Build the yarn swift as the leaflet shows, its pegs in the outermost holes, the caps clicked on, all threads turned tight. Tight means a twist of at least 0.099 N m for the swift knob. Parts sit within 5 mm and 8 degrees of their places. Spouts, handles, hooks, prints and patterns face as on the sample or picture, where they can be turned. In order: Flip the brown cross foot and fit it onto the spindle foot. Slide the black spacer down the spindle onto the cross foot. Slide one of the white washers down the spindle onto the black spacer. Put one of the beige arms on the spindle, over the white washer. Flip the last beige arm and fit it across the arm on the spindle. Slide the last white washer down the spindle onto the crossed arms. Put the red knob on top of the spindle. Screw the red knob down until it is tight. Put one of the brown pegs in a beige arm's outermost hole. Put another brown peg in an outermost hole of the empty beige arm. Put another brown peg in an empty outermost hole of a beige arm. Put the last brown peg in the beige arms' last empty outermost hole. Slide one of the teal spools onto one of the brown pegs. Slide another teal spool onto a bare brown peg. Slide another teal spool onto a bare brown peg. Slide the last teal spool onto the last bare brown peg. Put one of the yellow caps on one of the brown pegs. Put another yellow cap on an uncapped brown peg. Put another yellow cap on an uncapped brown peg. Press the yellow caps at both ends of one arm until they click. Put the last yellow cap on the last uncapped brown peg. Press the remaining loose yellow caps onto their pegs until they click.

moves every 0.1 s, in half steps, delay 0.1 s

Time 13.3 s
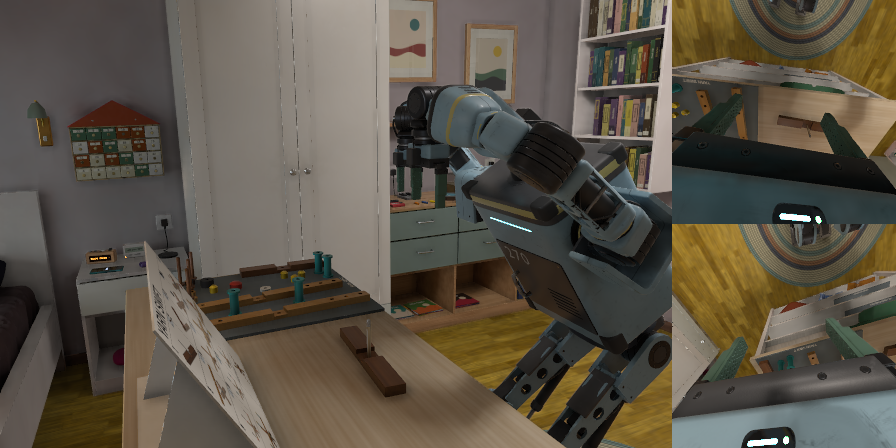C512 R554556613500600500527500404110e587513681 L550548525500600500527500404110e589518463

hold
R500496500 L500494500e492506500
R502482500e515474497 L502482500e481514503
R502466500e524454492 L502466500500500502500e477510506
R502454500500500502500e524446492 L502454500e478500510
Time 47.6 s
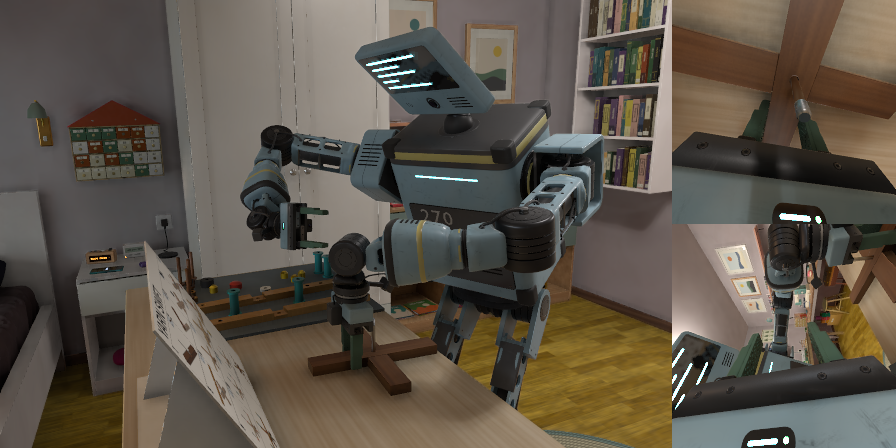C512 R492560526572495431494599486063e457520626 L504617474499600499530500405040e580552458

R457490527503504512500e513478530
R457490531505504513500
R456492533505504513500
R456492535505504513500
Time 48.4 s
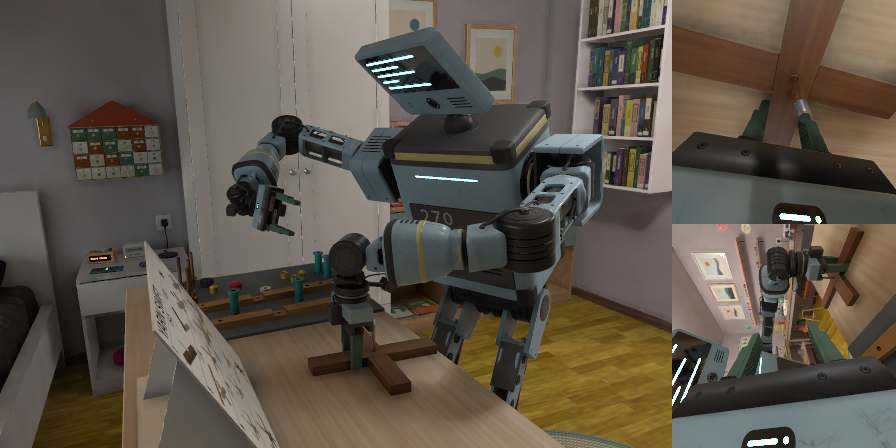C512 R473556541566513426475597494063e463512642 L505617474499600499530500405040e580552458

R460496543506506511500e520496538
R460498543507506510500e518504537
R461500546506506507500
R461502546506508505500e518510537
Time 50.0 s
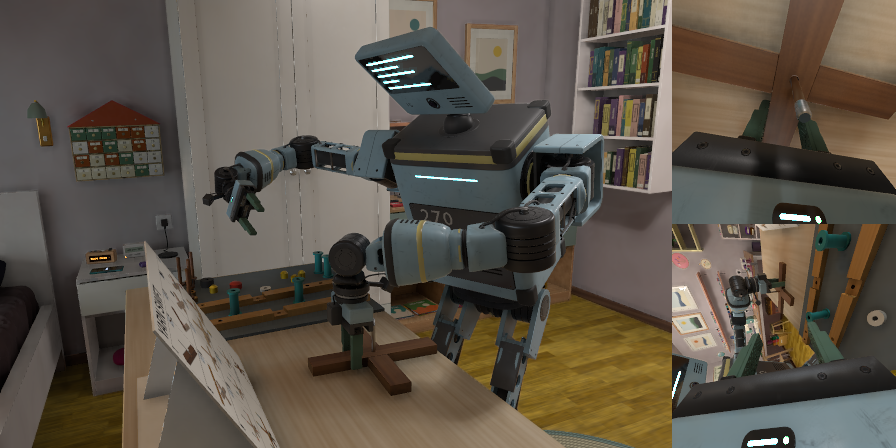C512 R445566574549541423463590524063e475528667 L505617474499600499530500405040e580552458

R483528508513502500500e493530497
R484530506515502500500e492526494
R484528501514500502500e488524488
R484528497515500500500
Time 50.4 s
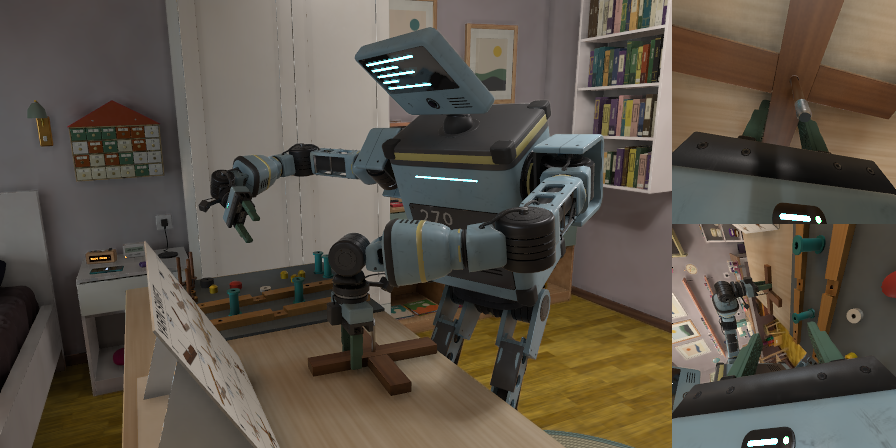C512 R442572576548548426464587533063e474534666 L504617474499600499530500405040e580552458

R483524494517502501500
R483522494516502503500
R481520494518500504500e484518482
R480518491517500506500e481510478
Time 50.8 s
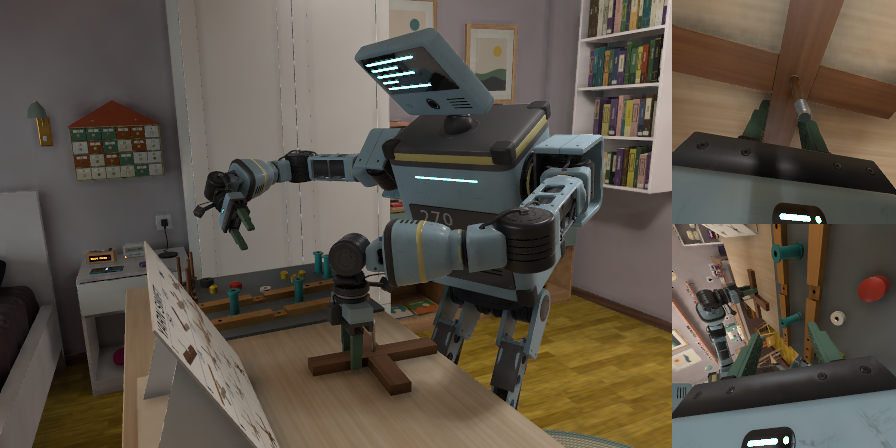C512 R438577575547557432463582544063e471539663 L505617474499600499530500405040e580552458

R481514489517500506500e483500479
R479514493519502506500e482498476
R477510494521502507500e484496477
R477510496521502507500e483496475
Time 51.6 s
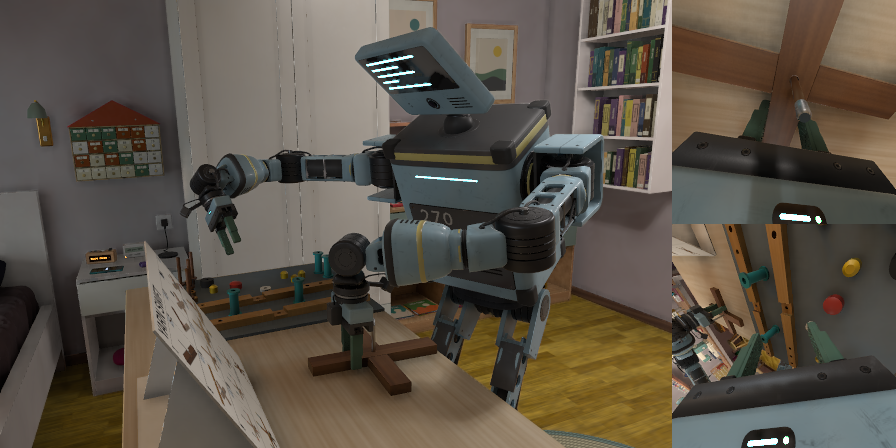C512 R429582573539579452458562567063e464539652 L505617474499600499530500405040e580552458

R474498510524506511500e490484482
R473494512522506510500e492484483
R472490514522506510500e492480483
R471488515521508512500e493480486
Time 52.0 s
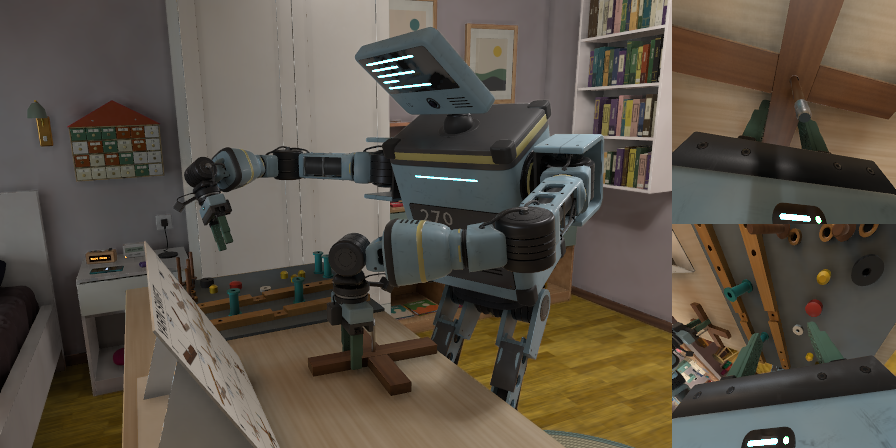C512 R423581575531588465457546578063e462536648 L505617474499600499530500405040e580552458

R471486515521508512500e495480487
R470484517519508511500e493478486
R470480517518510513500e494478489
R474480519517510512500e498482495
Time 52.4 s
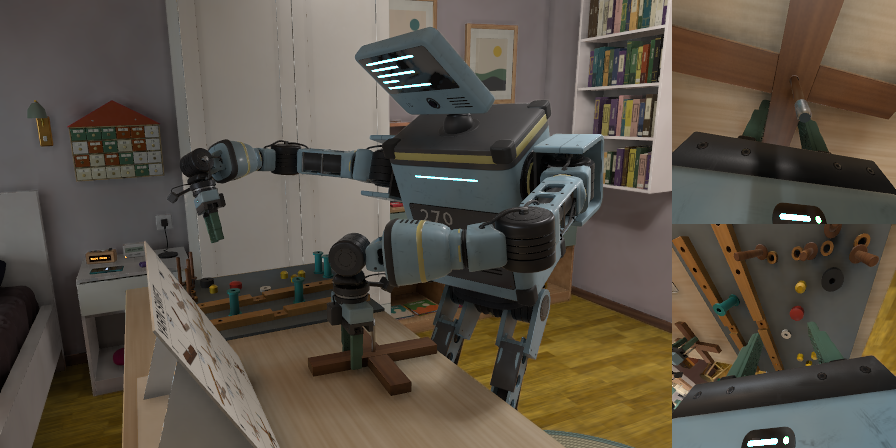C512 R417578579522595477459531586063e461531645 L505617474499600499530500405040e580552458

R476480518515508511500e500480491 Le499498502
R476480518515508511500e500478491
R476478518515510511500e500478491
R478478519513510510500
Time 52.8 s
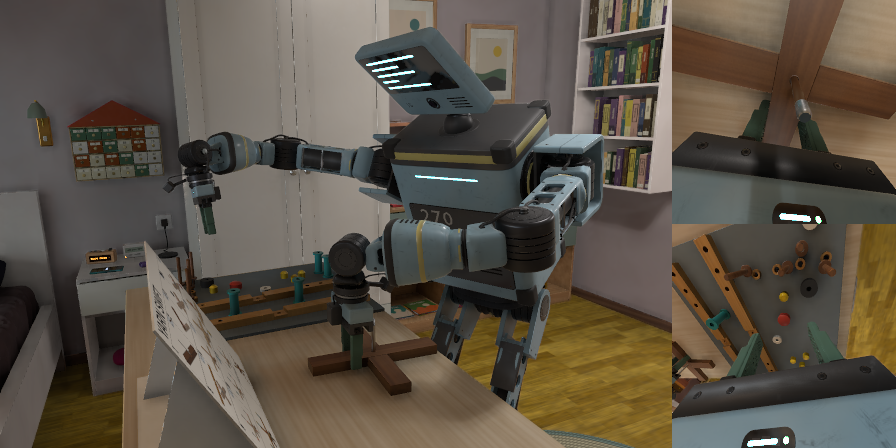C512 R412574583512598486464517591063e461527643 L504617474499600499530500405040e580552458

R481480518511508509500
R482480516510508507500
R485480513510508507500e502480495
R486482511507506508500
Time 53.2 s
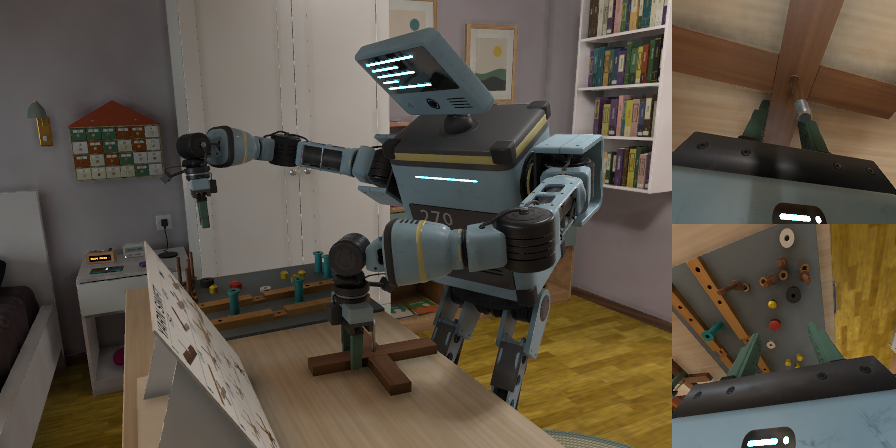C512 R408569586506600494469508595063e461524642 L504617474499600499530499405040e580552458

R488486512506504507500
R491490511506504505500
R492490507505504504500
R495492506504504502500
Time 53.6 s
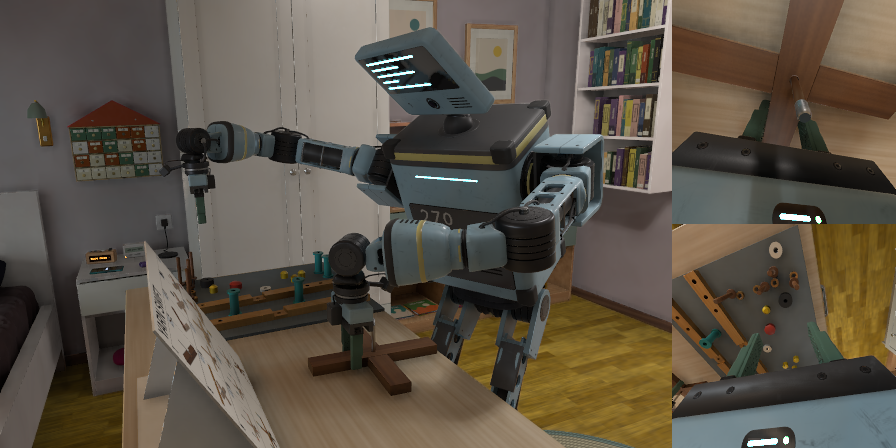C512 R406566589501600499472502596063e461521642 L505617474499600499530499405040e580552458

R496496505504502502500
R497498501
hold
hold
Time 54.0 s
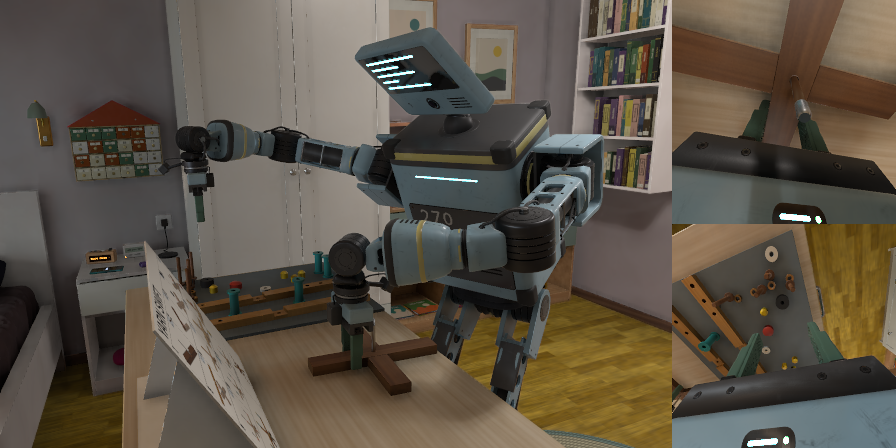C512 R405565590500600500474500596063e461521641 L505617474499600499530500405040e580552458

R500522500498500499494
R500546500
R502570501e500518509
R500584500e501516507
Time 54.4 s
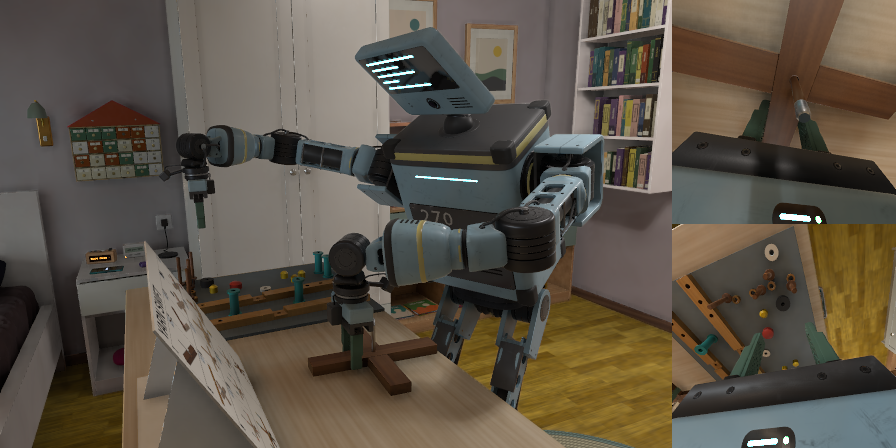C512 R405572590500600500473500596057e461522642 L505617474499600499530500405040e580552458

R500592500
R500592500
R500590500
R502584501
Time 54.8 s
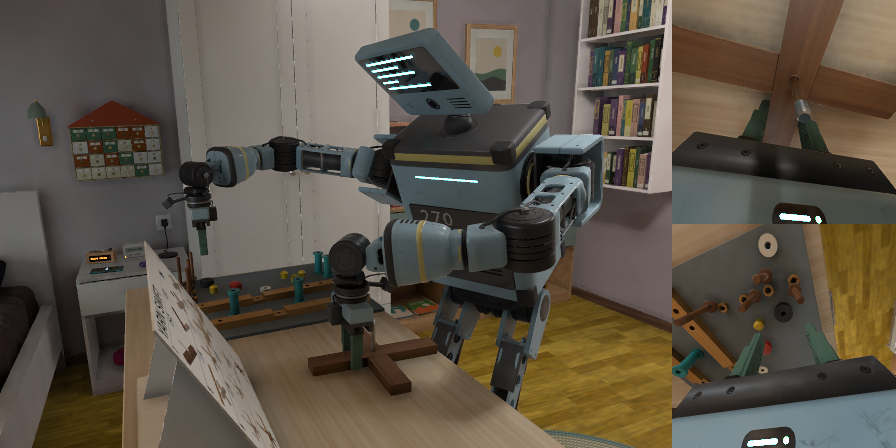C512 R405591589500600500474500597057e460527642 L505617474499600499530500405040e580552458

R500564500
R500544500
R501520498
R500506500
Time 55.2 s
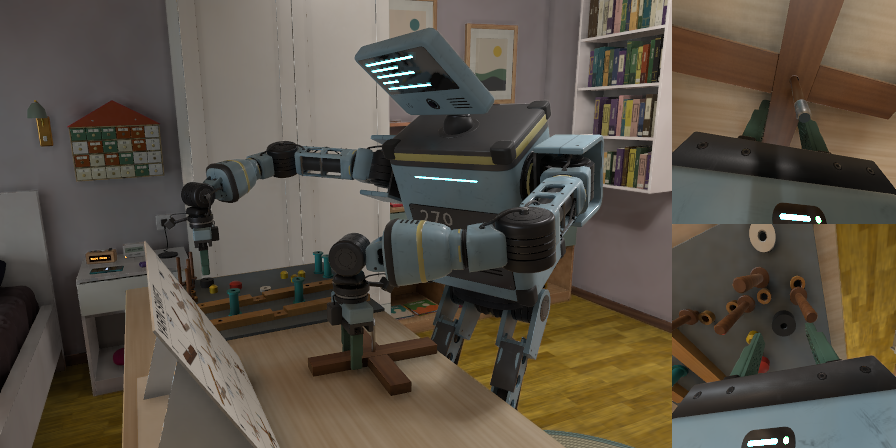C512 R405604590500600500474500597057e459531641 L505617474499600499530500405040e580552458

hold
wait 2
L500500500501500498512
hold
hold
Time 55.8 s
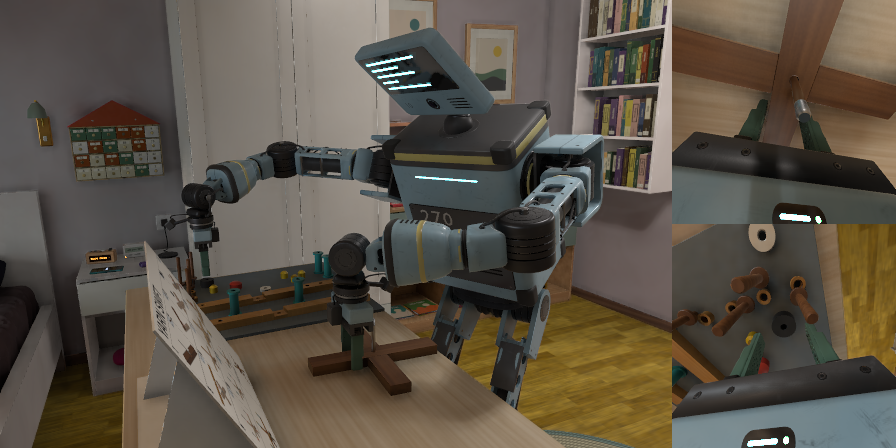C512 R405604589500600500474500597057e459531641 L505617474499600499531500405051e580552458

hold
R500512500 L502484501
R500534500 L503458499
R500544500 L511430496
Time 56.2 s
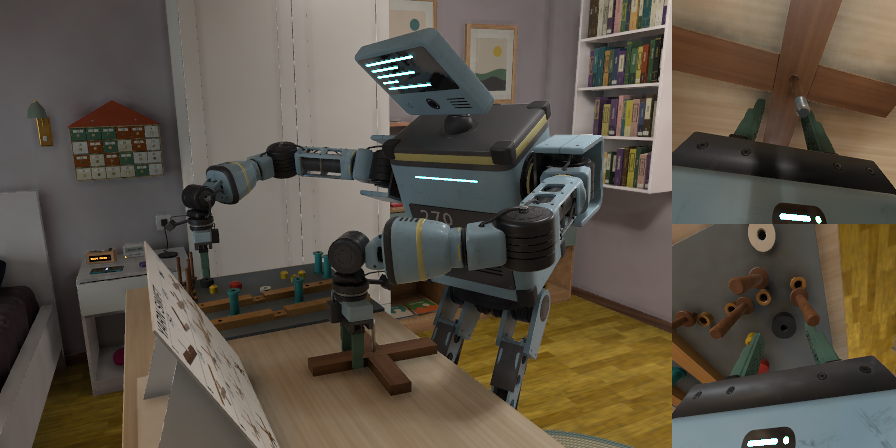C512 R405606589500600500474500597057e459531641 L505615474499600499530500405052e580552458

R498540499 L523408493
R500526500 L542400490
L557406486
R500502500 L570416481
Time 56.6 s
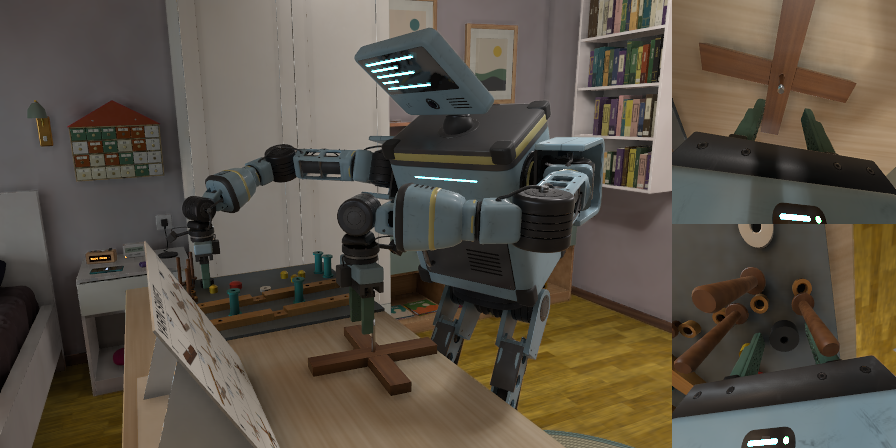C512 R405613589500600500474500597057e458533639 L511595472499600499530500405052e585543454

L582428478
L591438478
L597448476
L599454475
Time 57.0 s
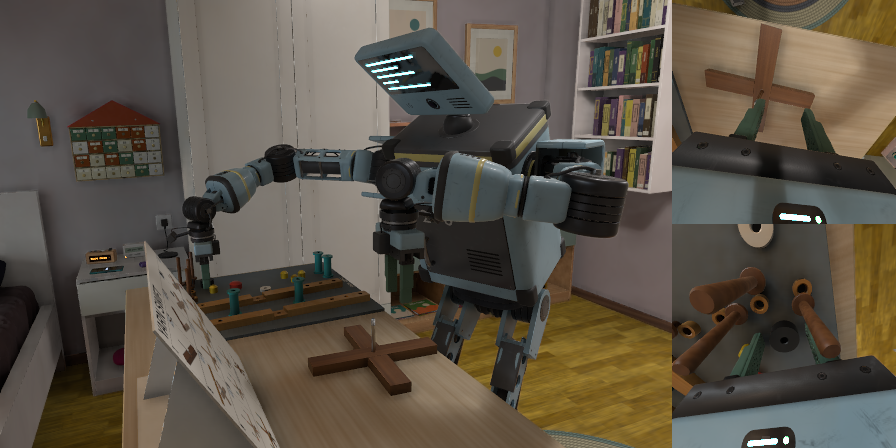C512 R405613589500600500474500597057e458534639 L529580468499600499531500405052e601535446

L602460474
L605466473
L607470472
L607474472e607488501
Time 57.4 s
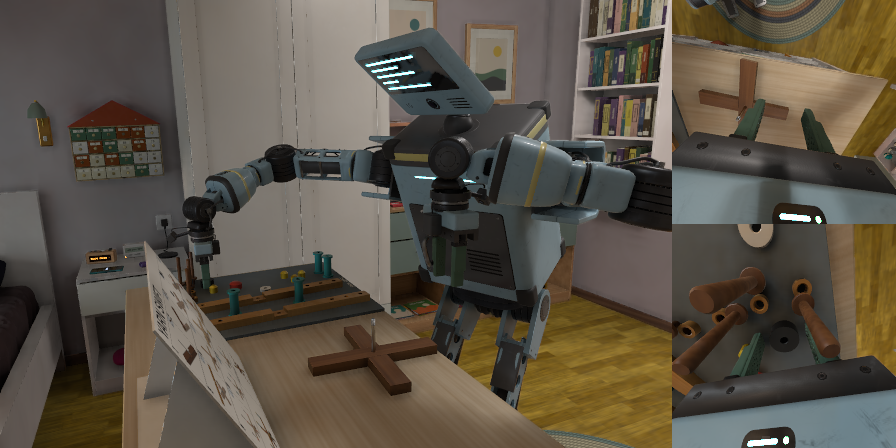C512 R405613589500600500474500597057e458534639 L551571462499600499531500405052e621532442

L605478473
L606482474
L609484473
L594488477
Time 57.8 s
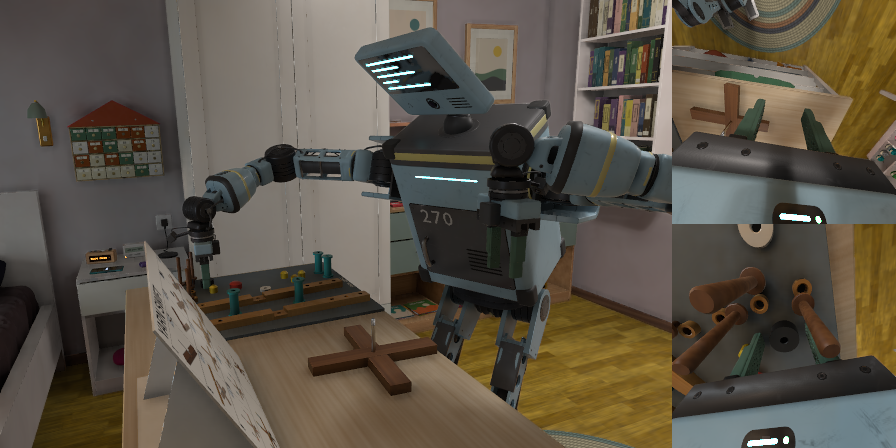C512 R405613589500600500474500597057e458533639 L574567456499600499531500405052e645531443

L570492481
L543496489
hold
L503500499
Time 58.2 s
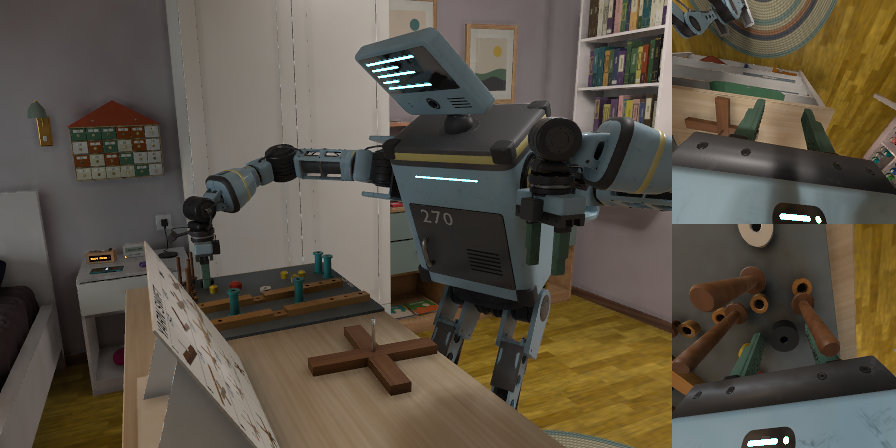C512 R405613589500600500474500597057e458533639 L587565453499600499531500405052e661532448

L500500500
hold
R500500500500500500471
hold
hold
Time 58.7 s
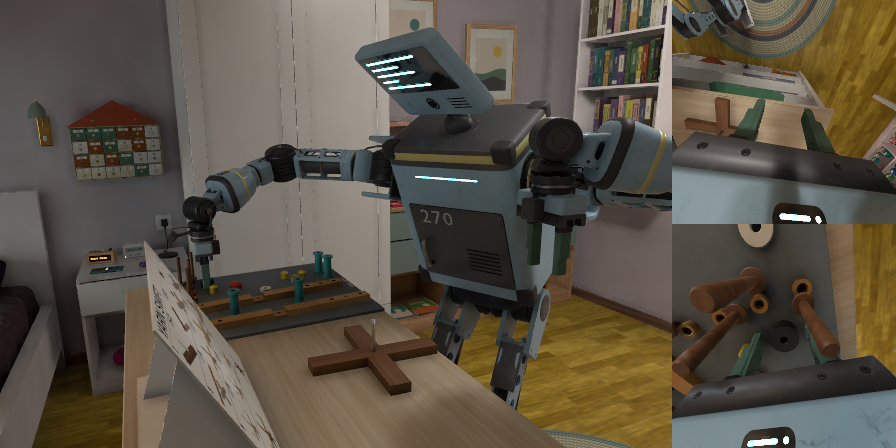C512 R405613589500600500474500597051e458533639 L587565453499600500531500405052e662532448

hold
hold
hold
R507488494500498500490
R516464485500496500500
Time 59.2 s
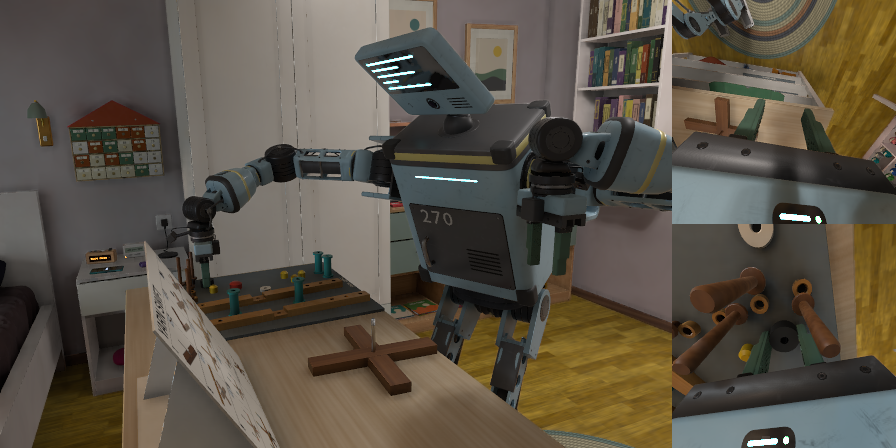C512 R405613589500600500474500597035e458533639 L587565453499600499531500405052e661532448

R533450467500488500500
R555454446500478500500
R572466429500470500500
R579478424500466500500
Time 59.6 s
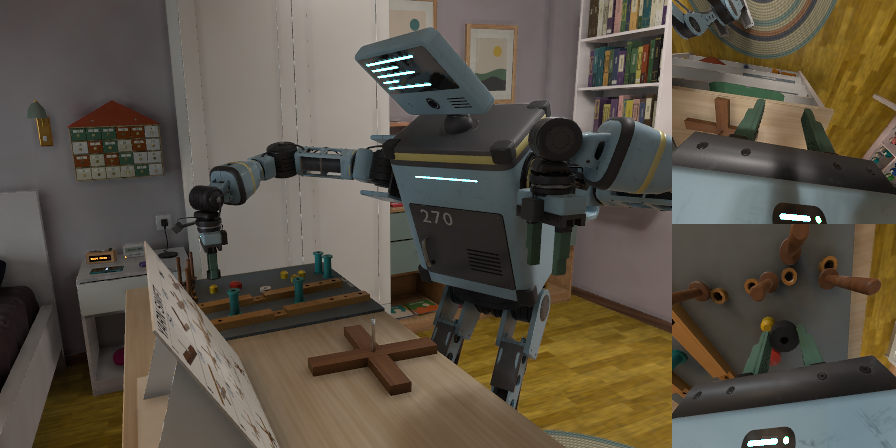C512 R414604580500600500462500593035e459531641 L587565453499600499531500405052e661532448

R579486424500466500500
R580488422501466498500
R580488422501466498500e489482457
R580486420501466498500e489478447
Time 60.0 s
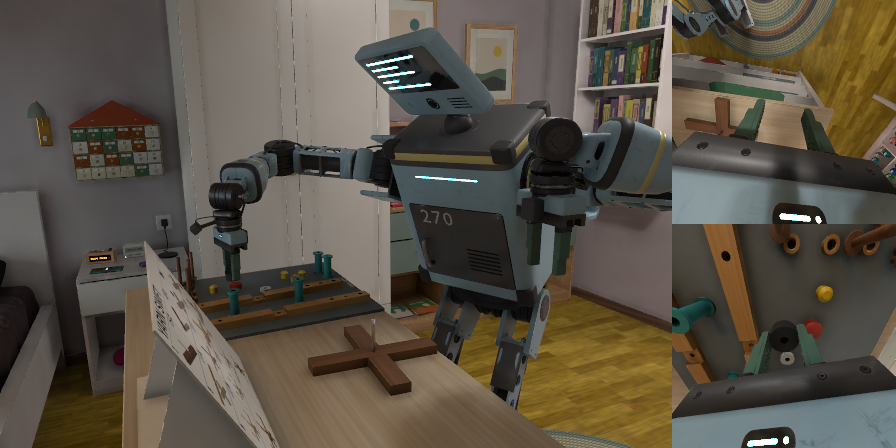C512 R431600564500600500440500580035e458529636 L587565453500600499531500405052e661532448

R580486422500466500500e490480445
R582488421498466499500e491482437
R580490422499468497500
R580486420501466498500
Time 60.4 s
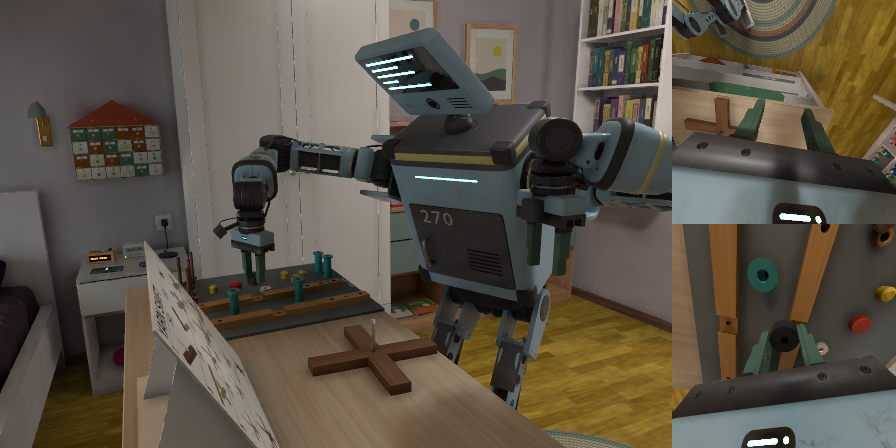C512 R449598547500600500422500562035e455525623 L587565453500600499531500405052e661532448

R580488422500466500500
R580488422500468500500e505482417
R580488422500468500500e510482416
R580488422500466500500e515484414
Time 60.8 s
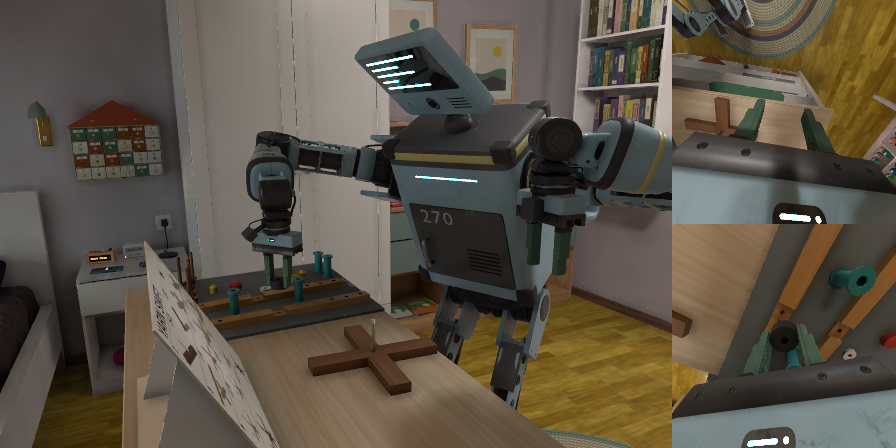C512 R467595530500600501409499541035e455521606 L587565453499600499531500405052e661532448

R580488422501466498500
R579486419498466499500
R580488422498466499500
R580488422500466500500
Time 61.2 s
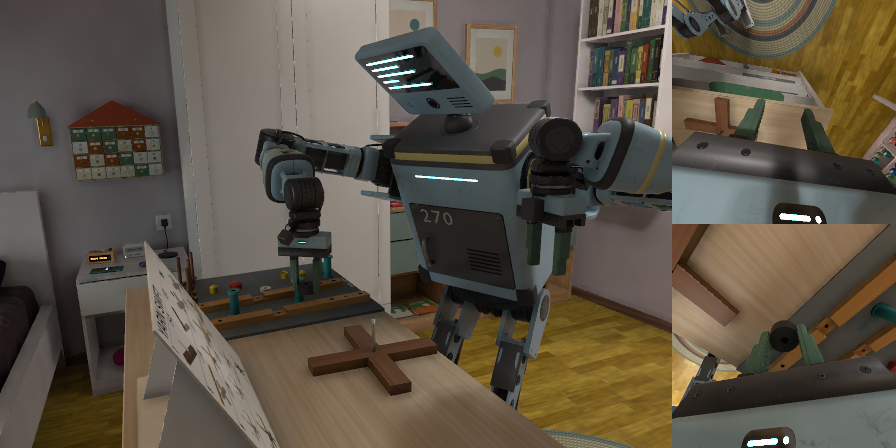C512 R484592513500600500401500516035e460519586 L587565453500600499531500405052e661532448

R580488422500468500500e546494409
R580488422500468500500e552492414
R580488422500466500500
R577490423500466500500
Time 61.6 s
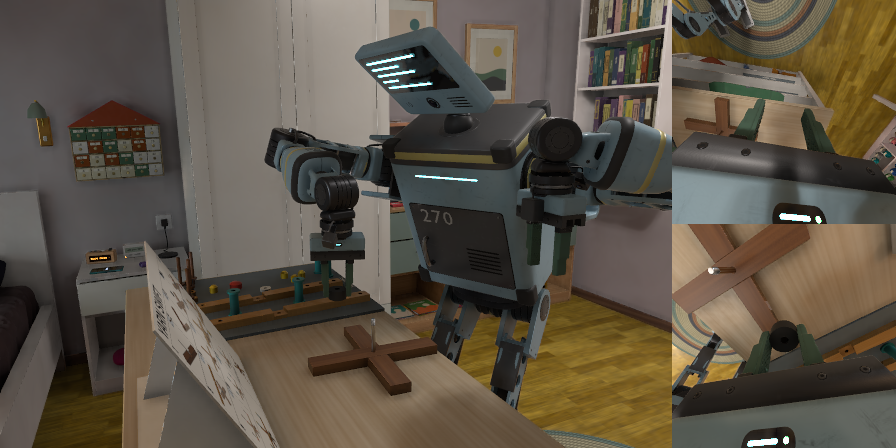C512 R502589496500600501400500491035e469518567 L587565452499600499531500405052e661532448

R565506435500474500500
R545516455498482499500
R523520478
R508512493
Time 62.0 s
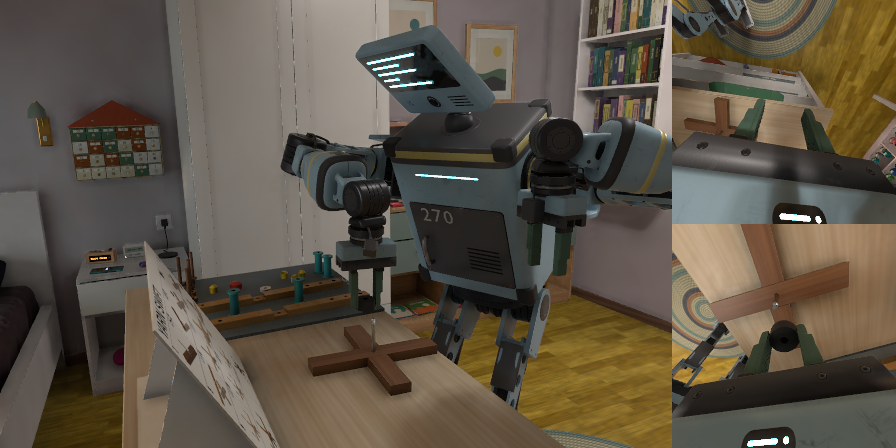C512 R514591484500600501403500474035e481521552 L587565452500600500531500405052e662532448

R501502498500500500500
hold
hold
hold
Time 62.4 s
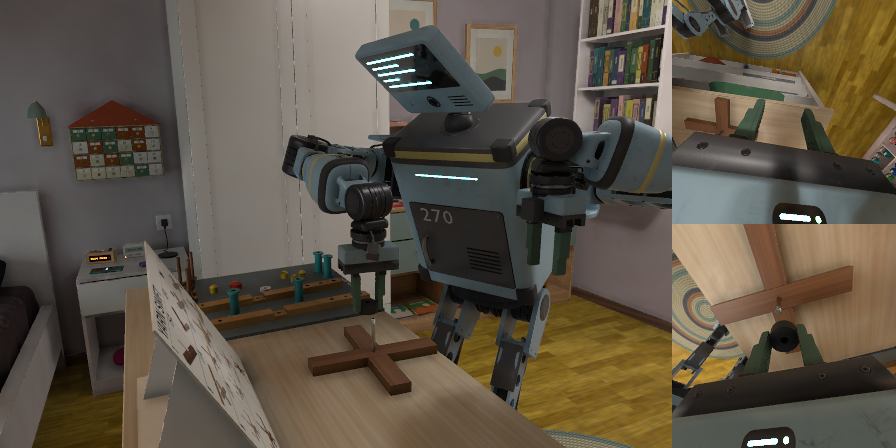C512 R515592483500600501404500474035e482522551 L587565453499600499531500405052e662532448

hold
R505496480
R512494459
R514494460
R508498473
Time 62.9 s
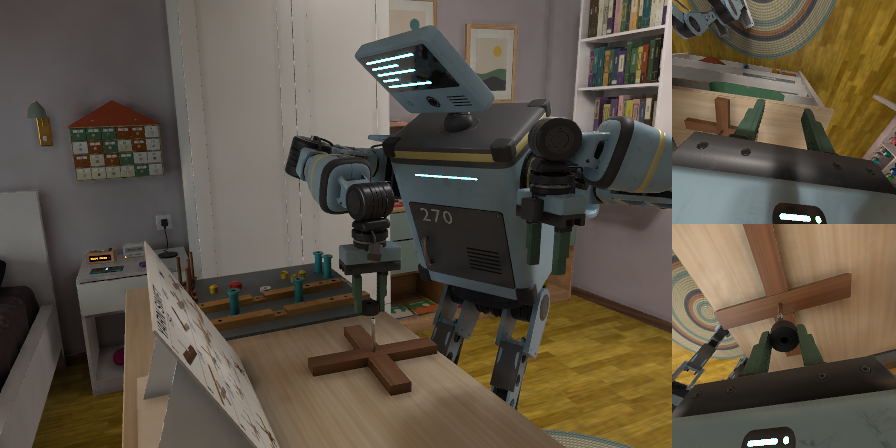C512 R516591479500600501403500474035e485523548 L587565453500600499531500405052e662532448

R503502488
R500506500
R499508502
R499510502
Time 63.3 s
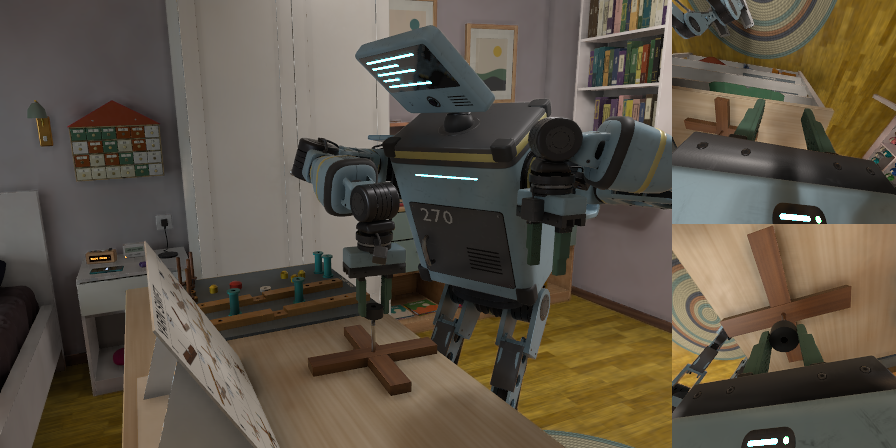C512 R517592476500600501403500474035e488524546 L587565453499600499531500405052e662532448

R499510502
R500510500
R500506500
hold
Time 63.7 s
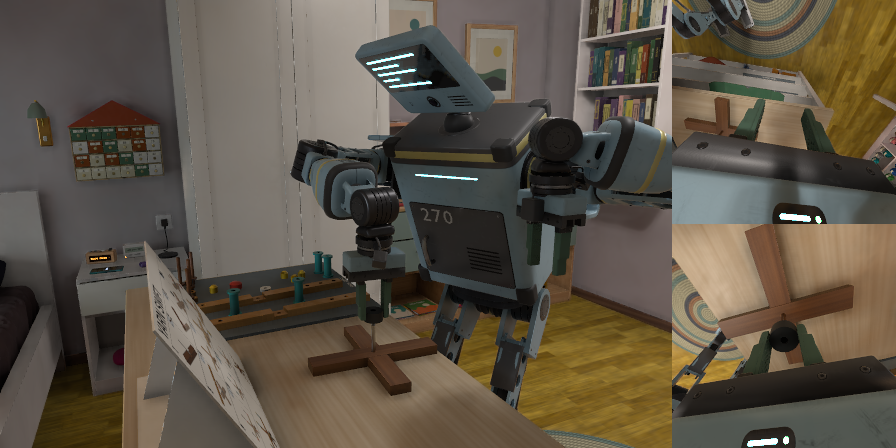C512 R517594476500600501403500474035e487525546 L587565453499600499531500405052e662532448

R500500500
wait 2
R501504498
R502508496
R501510498
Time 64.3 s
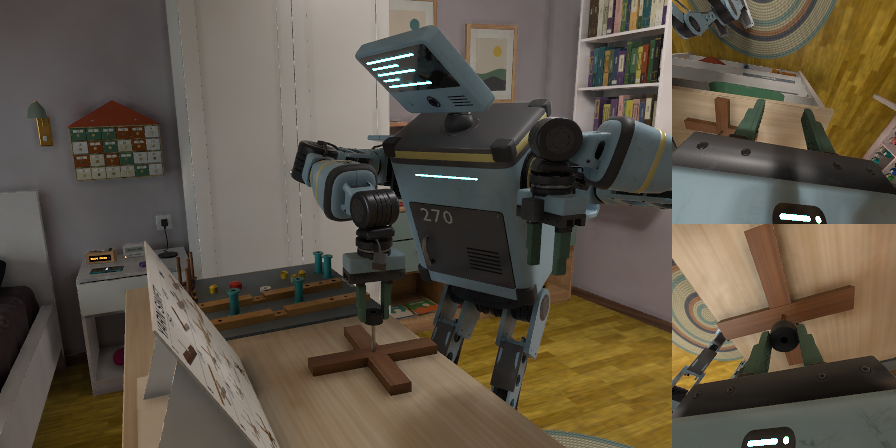C512 R517595476500600501403500474035e487526546 L587565453499600499531500405052e662532448

R502508501
R501506503
R500504504
R499504502
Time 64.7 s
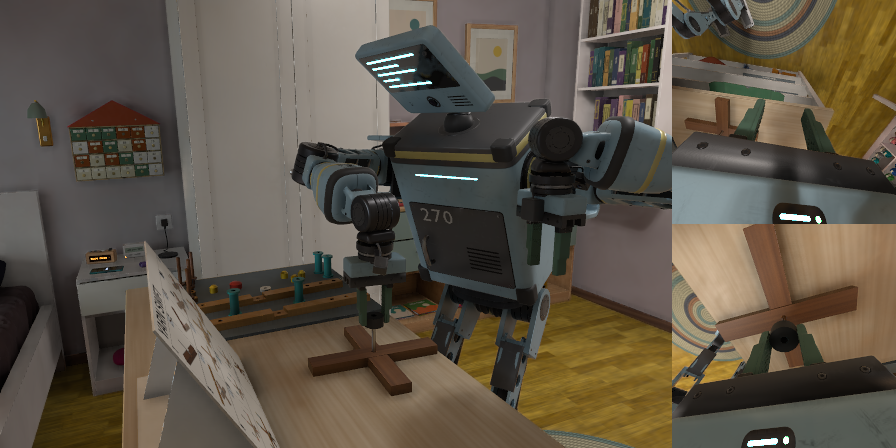C512 R517596476500600501403500474035e488527545 L587565453499600499531500405052e662532448

R499504497
R499506497
R500508500
R500508500
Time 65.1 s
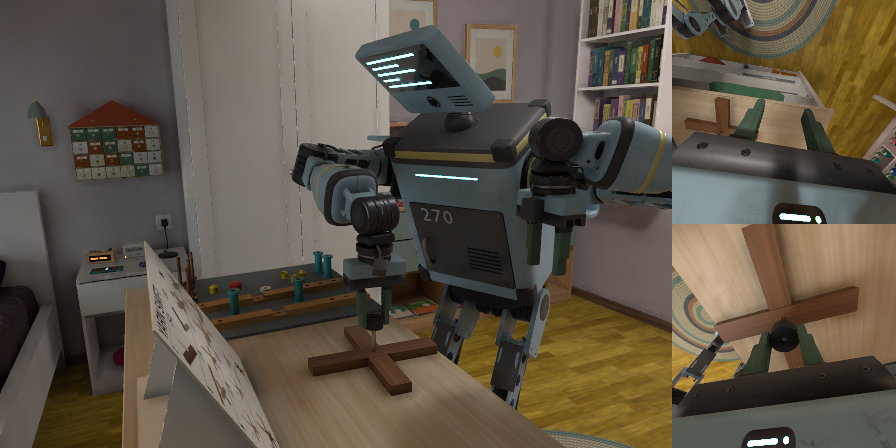C512 R517597476500600501403500474035e488527545 L587565453499600500531500405052e662532448

R500508500
R500510500
R500512500
R500512500
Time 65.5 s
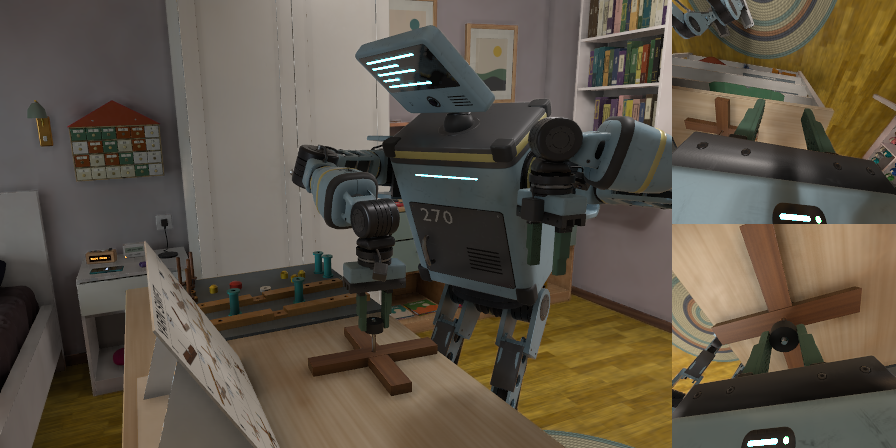C512 R517599476500600501403500474035e488528545 L587565453499600499531500405052e662532448

R500510500
R500510500
R500510500
R500510500
